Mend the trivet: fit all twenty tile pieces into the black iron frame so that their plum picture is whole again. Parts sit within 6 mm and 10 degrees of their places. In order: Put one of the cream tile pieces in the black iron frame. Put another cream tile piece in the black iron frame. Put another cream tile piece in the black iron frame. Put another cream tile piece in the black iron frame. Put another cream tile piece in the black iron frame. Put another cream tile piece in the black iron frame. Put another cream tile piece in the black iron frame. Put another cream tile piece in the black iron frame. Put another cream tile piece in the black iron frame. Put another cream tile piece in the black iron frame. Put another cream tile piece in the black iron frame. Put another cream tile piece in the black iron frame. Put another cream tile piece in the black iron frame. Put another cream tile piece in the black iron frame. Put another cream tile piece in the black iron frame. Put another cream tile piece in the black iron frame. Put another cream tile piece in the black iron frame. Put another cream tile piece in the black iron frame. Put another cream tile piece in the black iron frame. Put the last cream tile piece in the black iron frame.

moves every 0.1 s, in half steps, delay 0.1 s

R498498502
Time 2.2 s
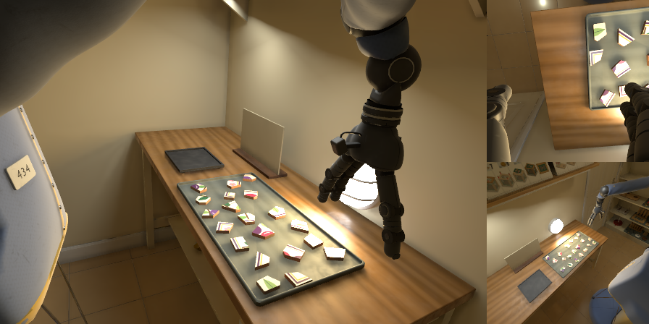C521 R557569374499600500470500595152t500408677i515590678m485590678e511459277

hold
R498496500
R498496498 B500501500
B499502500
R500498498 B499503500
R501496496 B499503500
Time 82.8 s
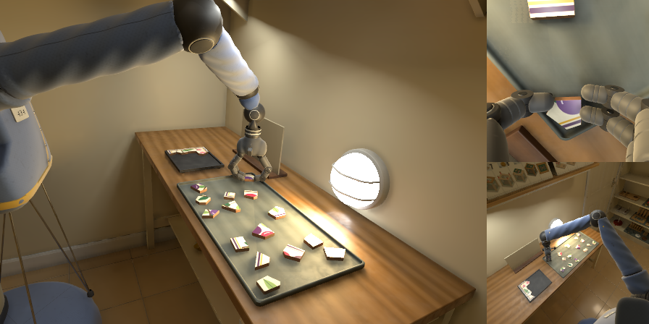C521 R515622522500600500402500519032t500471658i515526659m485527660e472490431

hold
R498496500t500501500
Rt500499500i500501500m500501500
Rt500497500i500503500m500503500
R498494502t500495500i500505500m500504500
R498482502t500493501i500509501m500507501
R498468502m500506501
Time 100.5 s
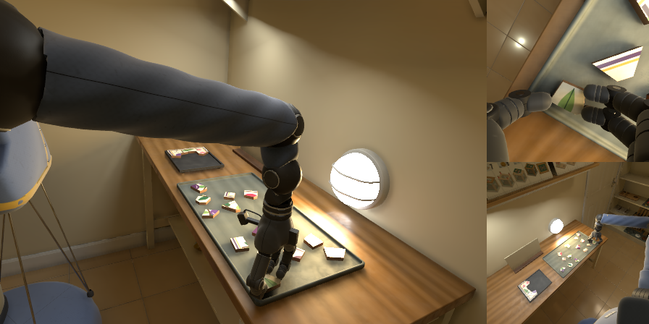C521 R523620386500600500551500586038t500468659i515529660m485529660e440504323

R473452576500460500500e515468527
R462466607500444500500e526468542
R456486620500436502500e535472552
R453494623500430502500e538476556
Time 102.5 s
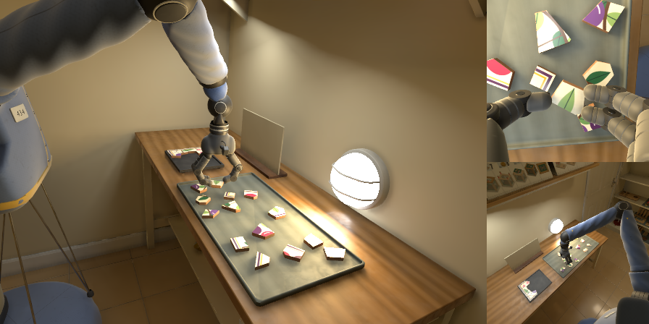C521 R485611490500600499407500464038t500468659i515529660m485529660e465476394

R462496597502426500500e501486590
R462496597502426500500e498488593
R464496601502426500500e495488597
R462496600500426498500
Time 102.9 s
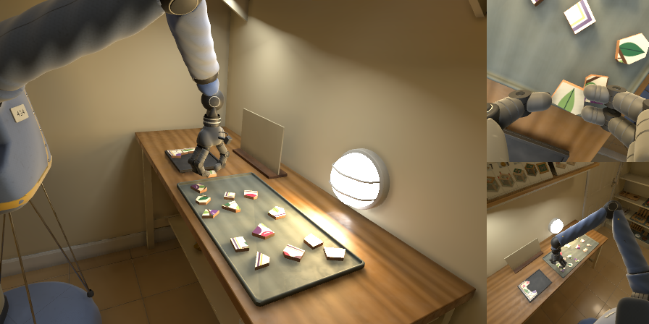C521 R477611513500600500445499416038t500468659i515529660m485529660e465471420

R461498602500426498500
R461498606502426500500
R460496608502426500500e477490604
R458496610500426500500e468488612
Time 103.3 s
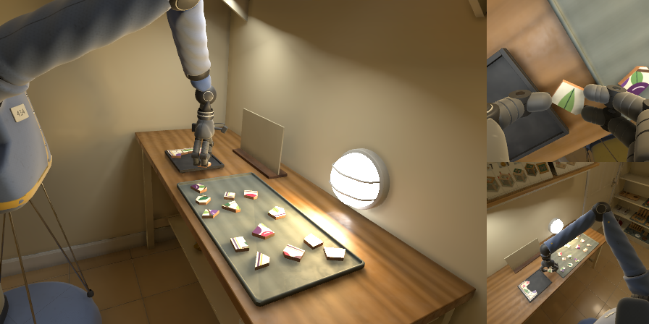C521 R468611535499600500498500400038t500468659i515529660m485529660e460468443

R457496616500426498500e463492615
R453498621502428498500e459498614
R455496624502430500500e453500613
R457500616502438500500e452506607
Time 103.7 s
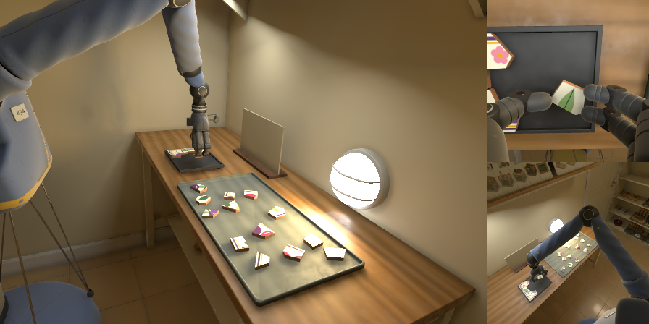C521 R460611557500600499545499410038t500468659i515529660m485529660e453466462

R461504602502448500500e459512592
R471512572502464498500e484530562
R483518544502480498500e508544532
R493512517502492500500e514534511
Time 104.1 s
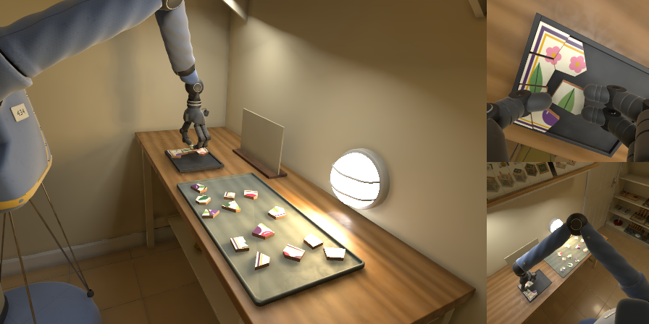C521 R453612578500600499575500434038t500468659i515529660m485529660e445468482

R499502504e510516502
hold
hold
hold
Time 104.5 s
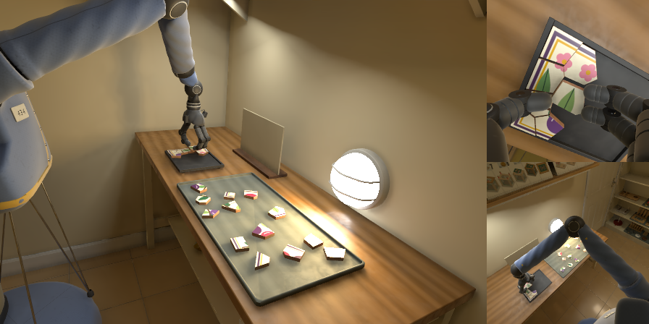C521 R452614581500600500578500437038t500468659i515529660m485529660e446472483

hold
R498498498
hold
hold
hold
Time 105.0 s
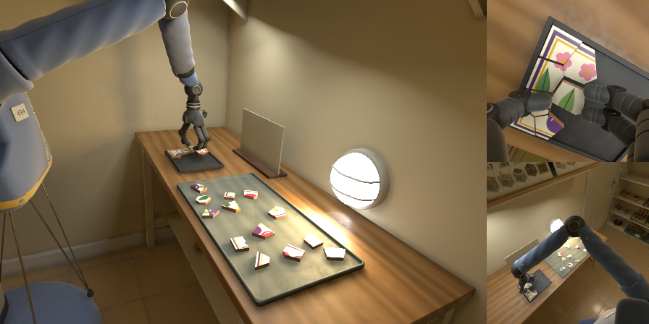C521 R452614580500600500578500437038t500468659i515529660m485529660e447472483

R499504496
R498510491
R499510494
R498506498
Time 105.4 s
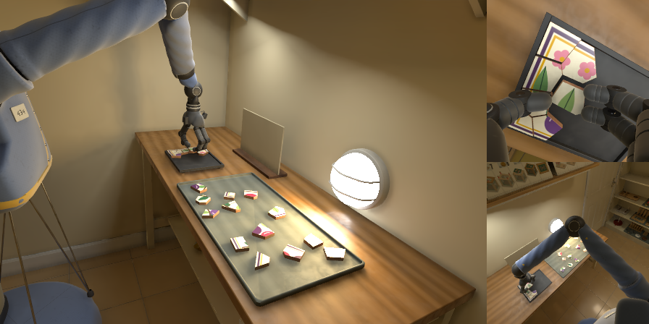C521 R452616579500600500578500437038t500468659i515529660m485529660e447473482

R498508500
R498510500
R498510502
R498510502
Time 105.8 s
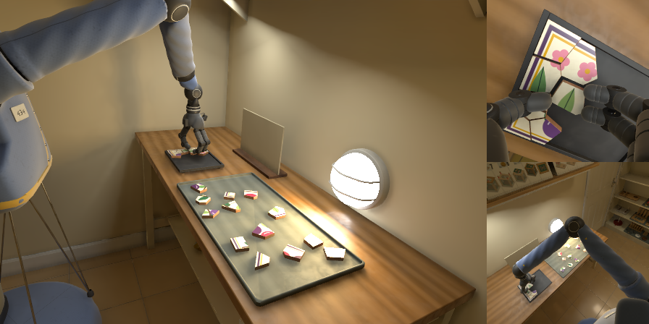C521 R452618579500600500578500437038t500468659i515529660m485529660e448474483

R497506504
R499502504
R499498504
hold
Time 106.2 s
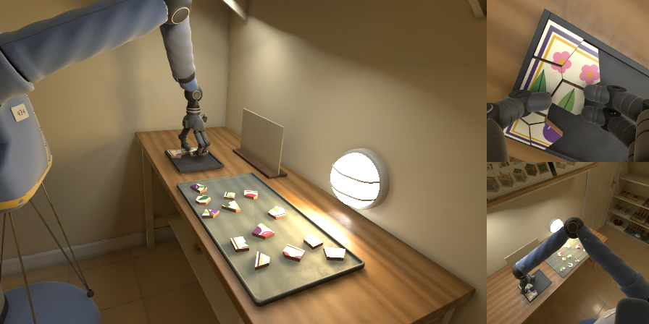C521 R452619580500600500578500437038t500468659i515529660m485529660e448475484

hold
R498498500
Rt500505498i500496499m500497500
Rt500502499i500499500m500499500
R498496500t500499500i500501500m500501500
Rt500497500i500502500m500502500
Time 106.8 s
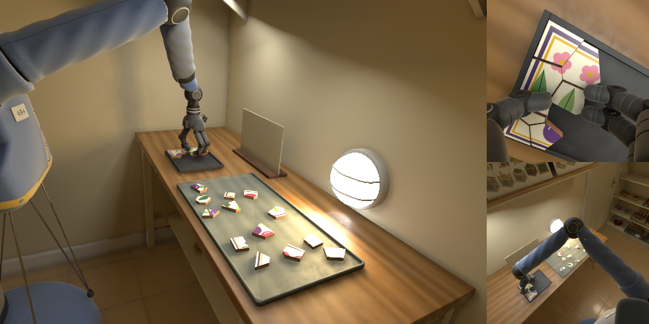C521 R452619580500600500578500437038t500468659i515529661m485529661e448475484

R498492500i500503500m500503500
R498474500500502500500i500503500
R502456492500506500500
R514454458500516500500t500500499
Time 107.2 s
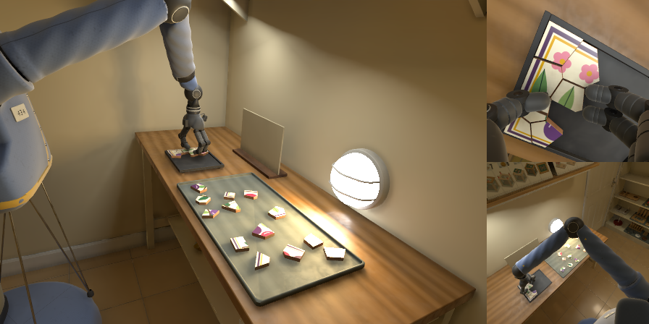C521 R452617580500600500577500436043t500466659i515531661m485531661e448474483

R530462420500528500500
R542476392500538500500t500501500
R547490379500542500500
R547498375500546502500e543500388
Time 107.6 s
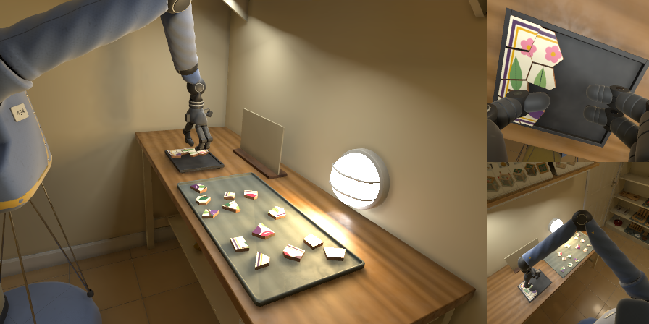C521 R458609565500600501564500423043t500466658i515532661m485532661e453469467

R547498375498550502500
R547498377498554500500
R545498376498556500500
R547498377498556502500e523512384
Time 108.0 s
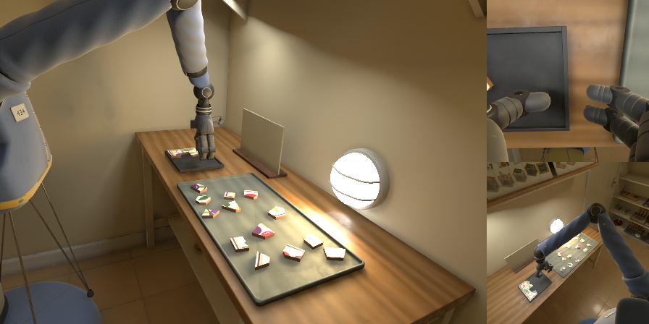C521 R470609535500600501527501404043t500466659i515532661m485532661e463469435

R547498377498558502500e515510385
R547498377498560500500e510514386
R547498377498560500500e507518383
R547498377498560500500e502518386
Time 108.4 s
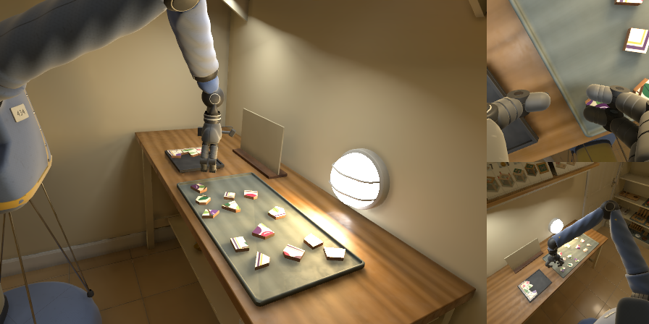C521 R479609511500600501489501401043t500466659i515532661m485532661e465471415

R547498377498560500500e496520389
R547496379498562500500e491520390
R547496379498562500500e487522393
R547498377498560500500e482522396
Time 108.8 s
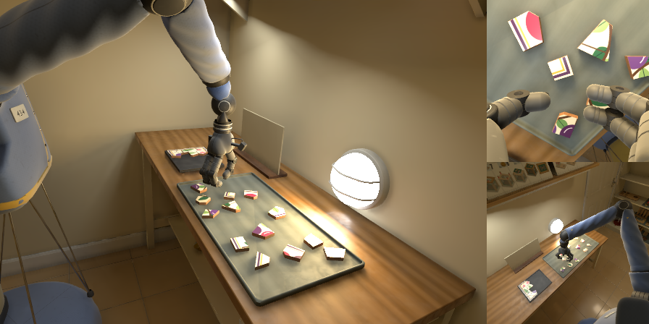C521 R491609482500600501441501419043t500466659i515532661m485532661e463476383

R547500379498558500500e479526400
R547498377498558500500e476526404
R547496377498556500500e474526407
R547496377498554500500e472524415
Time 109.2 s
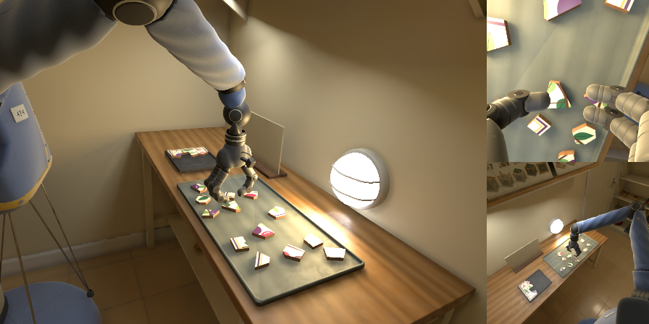C521 R501610458500600501415500448043t500466659i515532661m485532661e459479366

R547498379498552500500e472532417
R548498379498550500500e474556413
R547500379498546500500
R544504382498542500500
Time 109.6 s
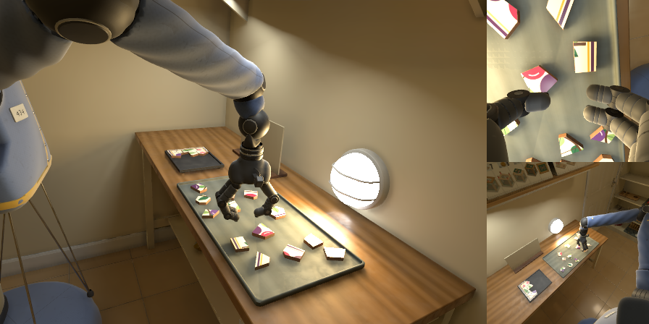C521 R511609432500600501401500485043t500466659i515532661m485532661e452487347

R539508398498536500500
R527520426496524499500
R517526456496514497500e498518487
R507518483498506498500
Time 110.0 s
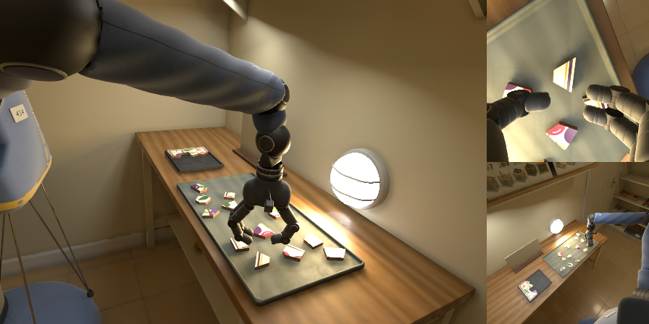C521 R520613409499600501401499512043t500466659i515532661m485532661e447495335

hold
hold
hold
hold
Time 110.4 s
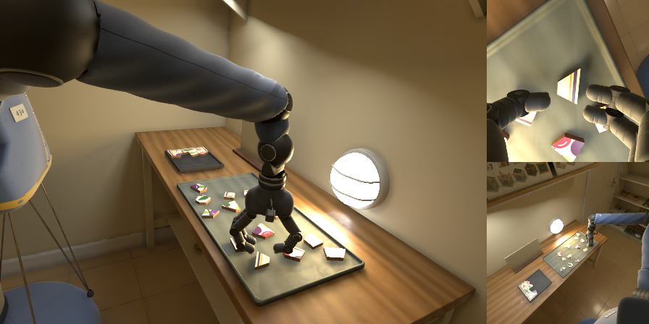C521 R521615407500600500401500514043t500466659i515532661m485532661e447495334

hold
hold
R497496504
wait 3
R498508498500502500500t500502499i500499499m500499499
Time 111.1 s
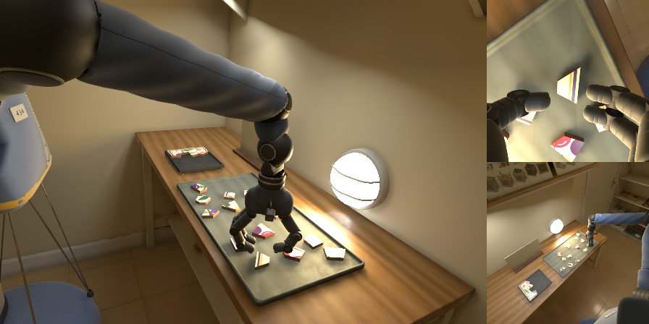C521 R521615407500600500401500514043t500466659i515532661m485532661e447495334

R496522497t500504499i500497499m500497499
R496526497t500501500i500499500m500499500
R498520500t500502500i500498500m500498500e507526497
R498514502t500502500i500497500m500497500e505528495
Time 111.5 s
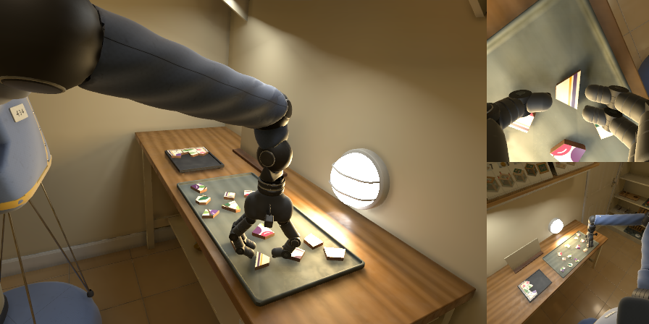C521 R521620407500600500401500515039t500469658i515531660m485530660e448499334

R498508502t500501500i500499500m500499500e505528495
Rt500502500i500498500m500498500e504518499
Rt500501500
hold
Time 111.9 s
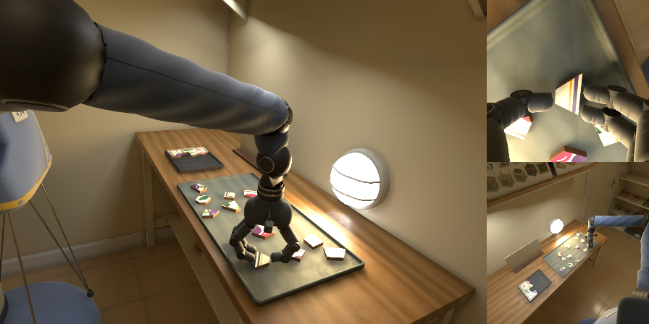C521 R521622407500600500401500514035t500471658i515528660m485528660e448502333

Ri500499500m500499500
Rt500503500i500496500m500496500
Rt500504500i500495500m500495500
Rt500504500i500495500m500495500
Rt500503500i500495500m500495500
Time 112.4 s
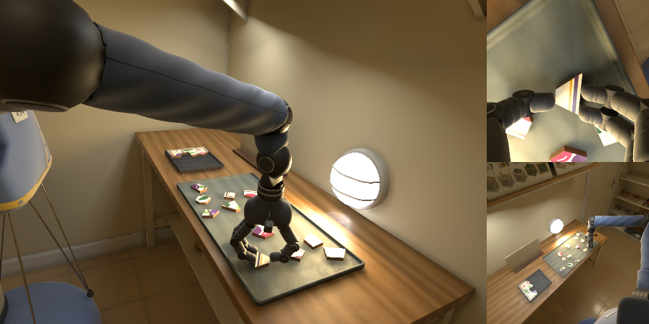C521 R521622407500600500401500514029t500473658i515525660m485524660e448502333

Rt500499500i500495500m500499500
Ri500499500
Rt500502498i500499499m500499499
Rt500505497i500498498m500497498
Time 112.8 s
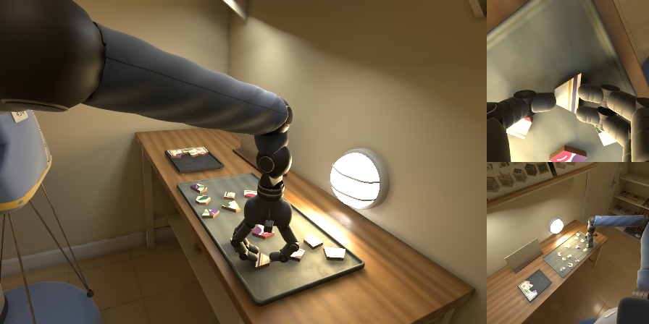C521 R521622407500600500401500514026t500473659i515521660m485522660e448502333

R498494502t500504498i500497498
R498476502t500505498i500495498m500495498
R496454507500502500500
R486446538500514500500
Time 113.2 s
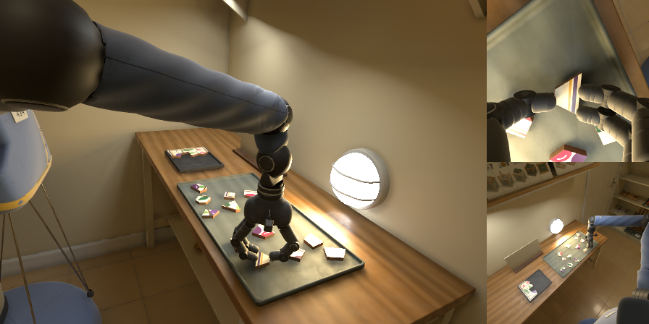C521 R521619407500600501401500515025t500474658i515522660m485522660e447500333

R475450573498526500500
R469468604498536500500e533484551
R464484619500542500500e539484563
R461496625500546500500e543492570
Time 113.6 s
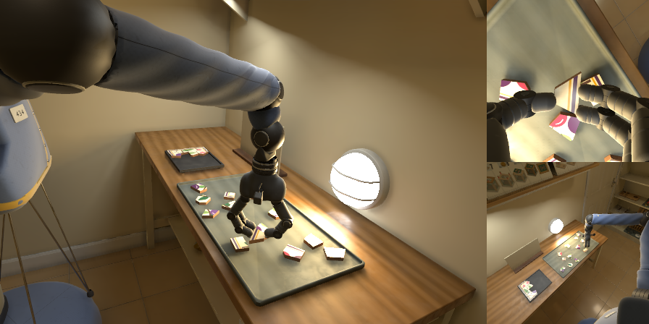C521 R516611424501600500406501535025t500474659i515521660m485522660e453496343

R461496625502548500500e544500574
R461496625502552500500e542504574
R459496624502554500500e541504580
R459496626502556500500e540502585
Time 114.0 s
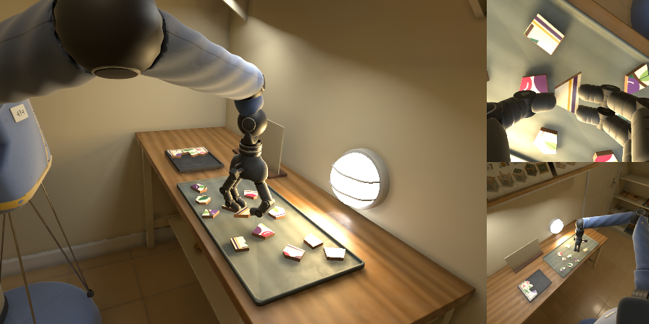C521 R509611447501600499422501563025t500474659i515521660m485522660e460495355

R461498627502558500500e534480596
R461498625502560500500e530478604
R461494625502560500500e529494600
R461496625502560500500e530512596
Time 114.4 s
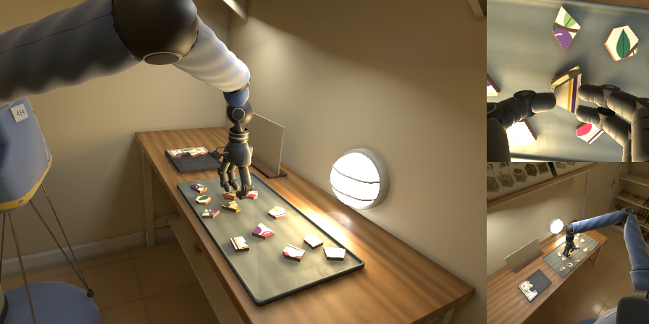C521 R500611477500600499461501592025t500474659i515521660m485522660e469491382

R461496625502560500500e525510601
R459498626502562500500e515488611
R461496625502562498500e510488612
R461496625502560498500e511506608
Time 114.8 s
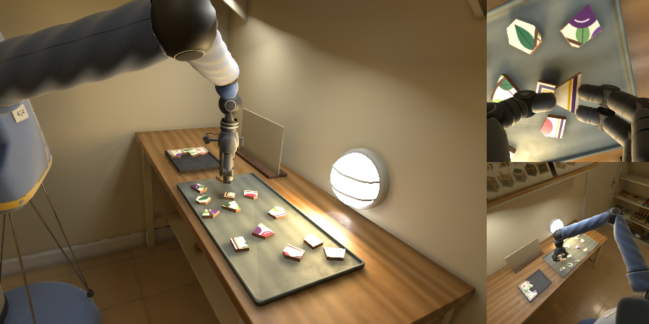C521 R493611500500600499500501600025t500474659i515521660m485522660e472490400

R461498625502558500500e510520606
R461498625502556500500e498502614
R461496623502556498500e489492618
R461494625502554498500e490506614
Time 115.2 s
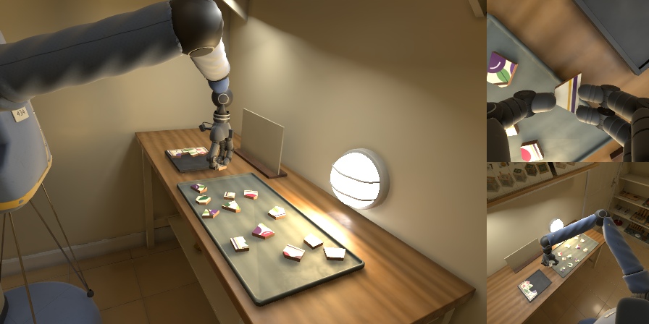C521 R484611527499600499542501591025t500474659i515521660m485522660e473490425

R459498624502552498500e490526610
R461498625502550498500e486530611
R462500621502546500500e482532611
R463500615502538500500e479534606
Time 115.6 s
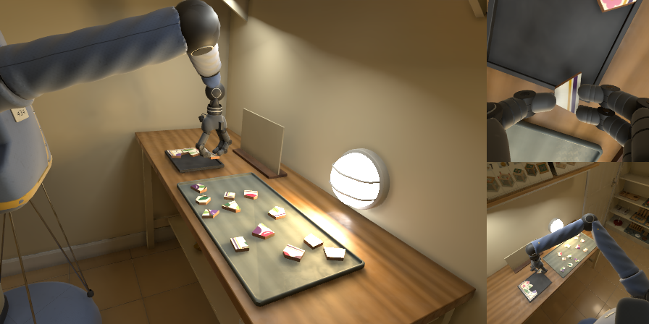C521 R476611554500600499574501567025t500474659i515521660m485522660e470493450

R468504602500532498500e475530595
R475512573500522498500e483530566
R486518542502512498500e490522541
R493512517502506498500e499518516
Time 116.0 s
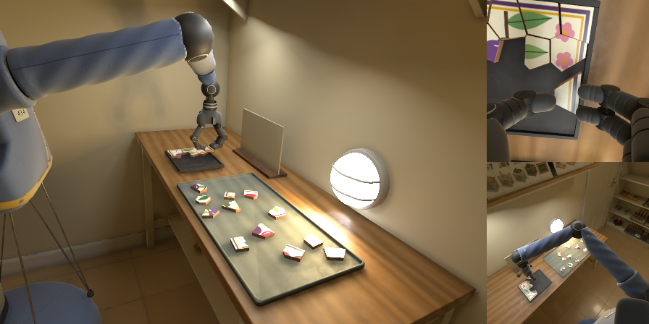C521 R470612575499600499588501547025t500474659i515521660m485522660e465498470

Re501510504
hold
hold
hold
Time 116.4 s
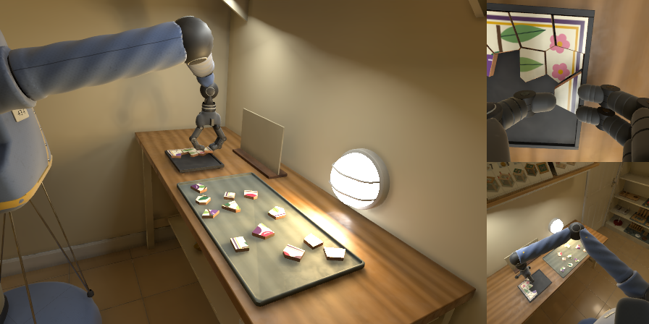C521 R469614577500600500589500545025t500474659i515521660m485522660e464500472

hold
R498500500
R498500498
hold
hold
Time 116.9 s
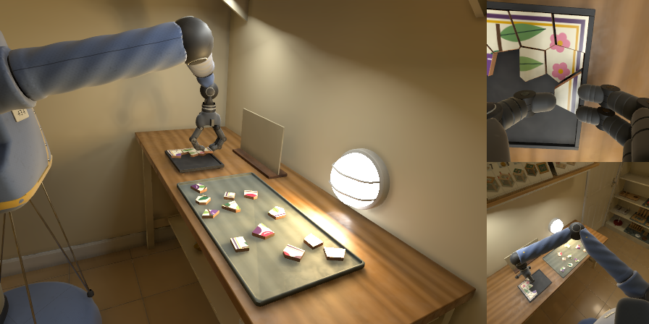C521 R469614577500600500589500545025t500474659i515521660m485522660e465500471

R498498502
hold
R500500500
R502506498
R502508498
R500506498
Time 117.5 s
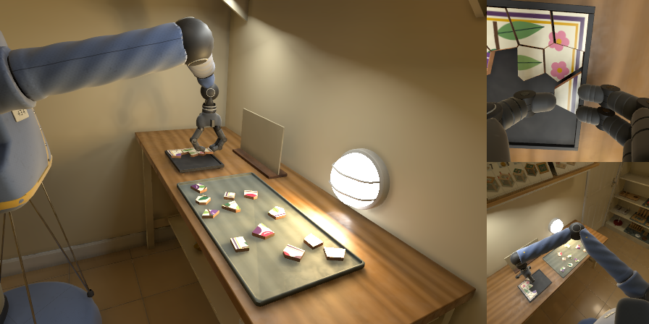C521 R470616576500600500589500545025t500474659i515521660m485522660e465501471

R498504500
R498508502
R498510502
R500510502i500496499
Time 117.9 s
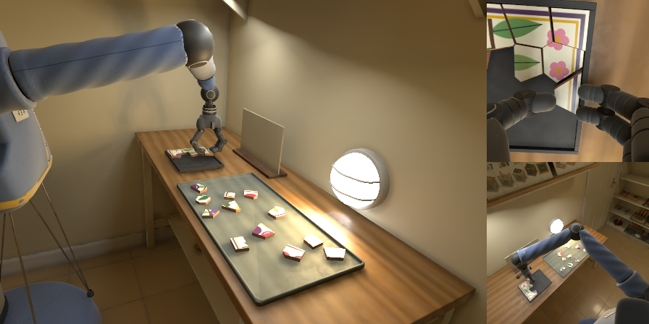C521 R470618576500600500589500545025t500474659i515521660m485522660e465502471

R500510502
R499508504
R499506504
hold
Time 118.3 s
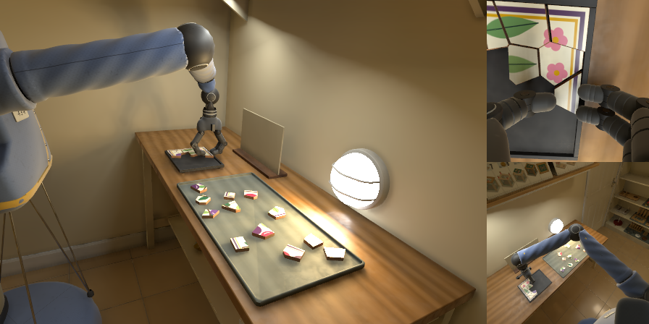C521 R470620577500600500589500545025t500474659i515521660m485522660e465504472

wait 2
Rt500504498i500497499m500497499
R498496502t500501500i500499500m500499500
Rt500499500i500501500m500501500
R498492500t500497500i500502500m500502500
